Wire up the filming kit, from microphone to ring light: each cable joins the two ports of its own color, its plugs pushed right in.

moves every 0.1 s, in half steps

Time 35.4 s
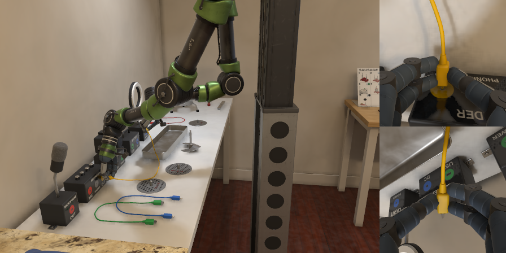C518 R442625619453580537430493429008t500487645i512513646m488512646e541568598 L409652549488599512473509404008t500512645i512487646m488488647e483557513

L482496503t500471483i500525487m500528484
L469494506t500465477i500530483m500533480
L462494508t500464476
L460492509i500531482m500534479
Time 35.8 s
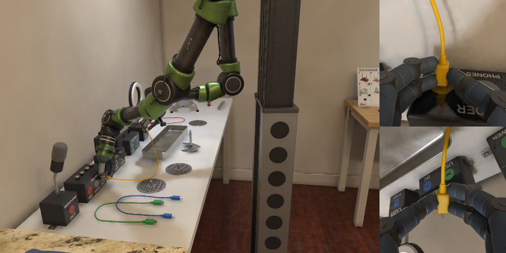C518 R443625619453580537430492429008t500487645i512513646m488512646e541568598 L406651549489599512473509404007t500512644i512487646m488488647e480555515

L464492508t500463474i500531483m500533481
L471494506
L484496504
L499498502
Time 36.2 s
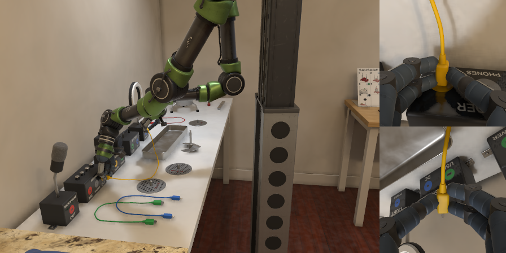C518 R443625619453580537430492429008t500487645i512513646m488512646e541568598 L406651549489599512473509404007t500511644i512487646m488488647e478553516

L502498501
hold
hold
hold
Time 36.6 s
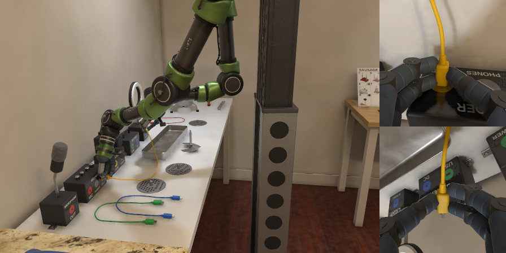C518 R442625619454580537430493429008t500487645i512513646m488512646e540568598 L406651549489599512473509404007t500511644i512487646m488488647e480555514

hold
L500500500t500471482i500524488m500526487
L502500499t500489496i500509497m500509497
Lt500501500i500499500m500499500
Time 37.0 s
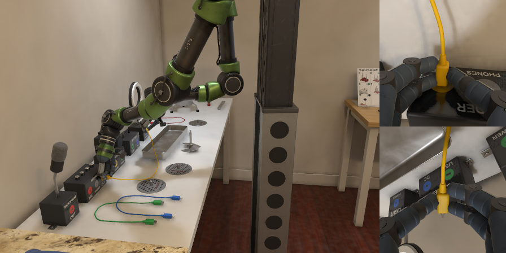C518 R442625619453580537430493429008t500487645i512513646m488512646e541568598 L407651549488599512473509404008t500512644i512486646m488487647e481555514

Lt500502500i500498500m500498500
R500500494501498498500 L507496498t500503500i500497500m500497500
R498504487499494496500 L514488494t500504500i500496500m500496500
R493514467500486487500 L526474483502496499500t500510500i500491500m500489499
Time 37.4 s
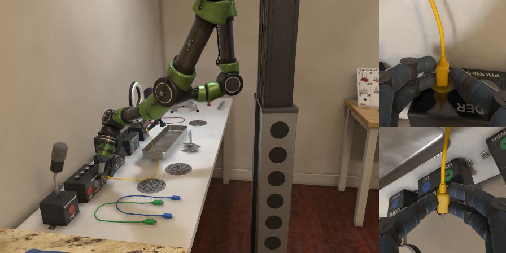C518 R442626619454581537431493428008t500487645i512513646m488512646e540568598 L407651549488598512473509404016t500516645i512482646m488484647e482556514

R489526445497476480500 L539460468505492497500i500493500m500491499
R482540411499462468500 L550448437514482496500t500507501m500494500
R477552387497452460500 L554442407521470492500m500498500
R473560373499446454500 L551442377530458490500
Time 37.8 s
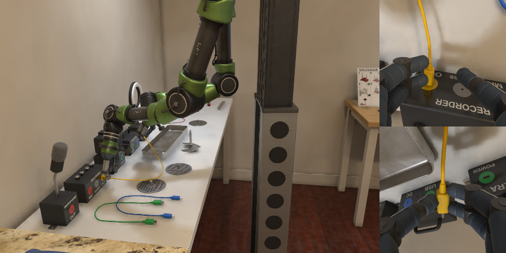C518 R439632606461588528446503416008t500487645i512513646m488512646e535568598 L414643540489598518483516403031t500525645i512476646m488476647e493563504

R471562371499444452500t500514494i500487495m500487495 L542448356539448488500
R470560381500448456500t500516493i500486494m500486494 L530458348545442490500
R468554395501454461500t500518492i500485493m500484493 L522468348546438493500
R466550417503462468500 L512474353547434497500
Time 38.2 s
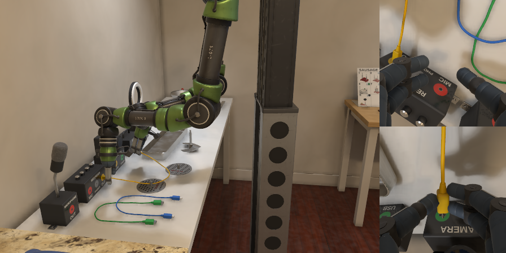C518 R435642588477595520472513405008t500487645i512513646m488512646e521568593 L418637517486592536514538409031t500525646i512476646m488477646e506567491

R461546434503468474500 L507480356546432501500
R453542453502476480500t500517492 L501484361544432505500
R449538468500482485500 L498486370540436507500
R451530483501488490500 L497490395531448507500
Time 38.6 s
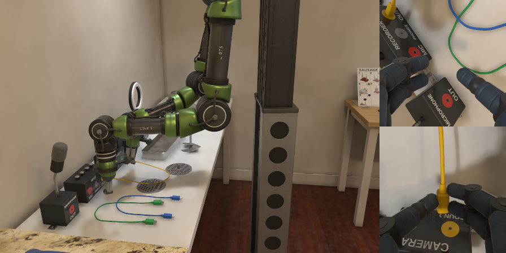C518 R428649580485597519486517402008t500487645i512513646m488512646e508566587 L418634497469581549542558430031t500525646i512476646m488477646e513568486

R460522495 L499494425521462506500
R475512501 L500494456512476503500
R487506502t500512495i500489496m500488495
Rm500489495
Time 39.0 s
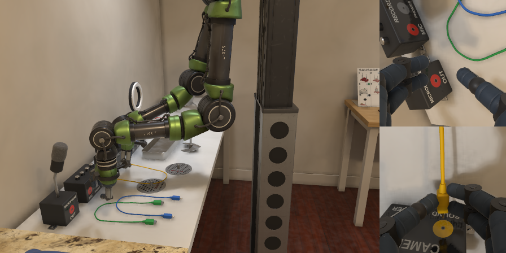C518 R423651580486597519489518402008t500487645i512513646m488512646e501563584 L417634489461577550549564441031t500525646i512476646m488477646e516568486

hold
hold
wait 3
L499500502
hold
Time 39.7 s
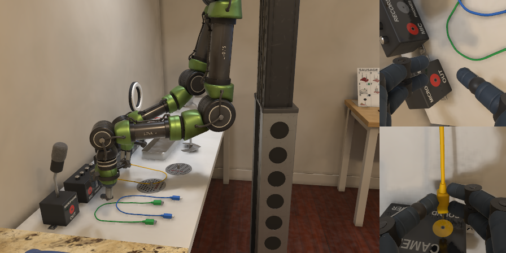C518 R423651580486597519489518402008t500487645i512513646m488512646e500563584 L417634489460577550550563441031t500525646i512476646m488477646e516568486

hold
L501498502
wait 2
R493500502t500516493i500485494m500485494
R484500504t500517492i500485493
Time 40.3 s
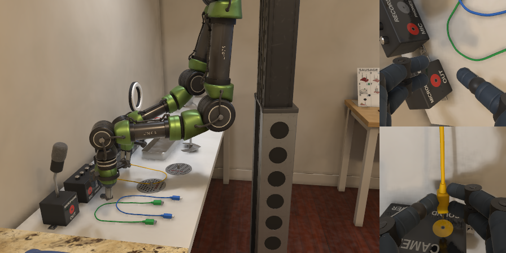C518 R423651580486597519489518402008t500487645i512513646m488512646e500563584 L417634489460577550549563441031t500525646i512476646m488477646e515568486

R476500505m500484493
R476500505
R477500506
R482498505
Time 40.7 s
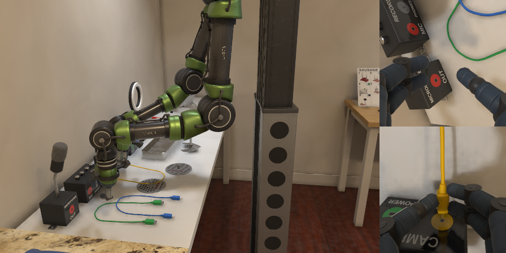C518 R419651580486597519489518402008t500487645i512513646m488512646e496561583 L417634489461577550550563441031t500525646i512476646m488477646e515568486

R486498504
R488498505
R489498503
R491498504
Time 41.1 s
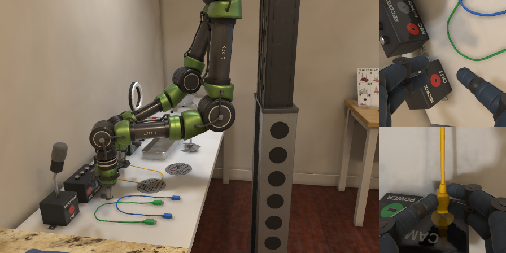C518 R417651581486597519489518402008t500487645i512513646m488512646e494560582 L417634489460577550549564441031t500525646i512476646m488477646e516568486

hold
Rt500520490i500483492m500482492
Rt500522489i500481491m500480491
Rt500525487i500479490m500478490
R496498501
Rt500524487
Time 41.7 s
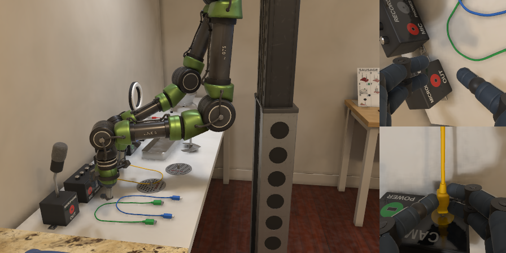C518 R416651581487597519489518402007t500488645i512513646m488512646e493560582 L417634489460577550549564441031t500525646i512476646m488477646e515568486

R493498502t500528484i500475488m500475487
R482496503t500534478i500470484m500470483
R471494506t500535477i500469483m500469482
R464494508
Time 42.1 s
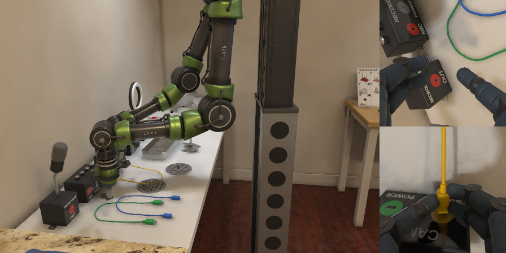C518 R415651581487597519489518402007t500488644i512513646m488512646e491559581 L417634489460577550549564441031t500525646i512476646m488477646e515568486

R462492508t500534477
R467494507t500535475i500470484
R474494505
R487496502
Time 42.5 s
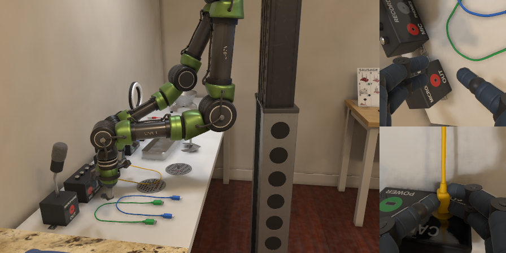C518 R414651582488597520489518402007t500489644i512513646m488512646e488558581 L418633489460577550549564441031t500525646i512476646m488477646e515568486

R501498498
R502500499
R502500499
hold
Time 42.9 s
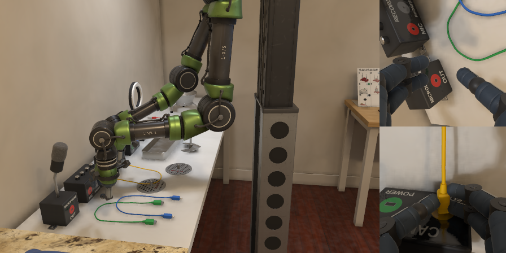C518 R414651582487597519489518402006t500489644i512513646m488512646e490559581 L417634489461577550550563441031t500525646i512476646m488477646e515568486

hold
R500498500
hold
hold
Rt500528483i500477489m500476488
